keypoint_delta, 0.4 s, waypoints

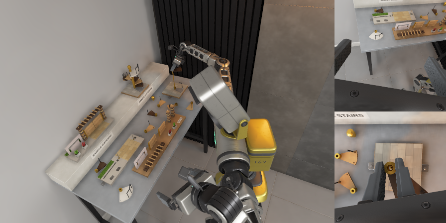R -80 951 1400, -49 86 13, 26 0 97, 16. L -53 644 351, -55 58 60, 76 6 64, 110. Base. Camera 1153, -9 70 71, 99 12 0

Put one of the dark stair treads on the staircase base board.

R499599500505501516497501485 L500500500 B500500500
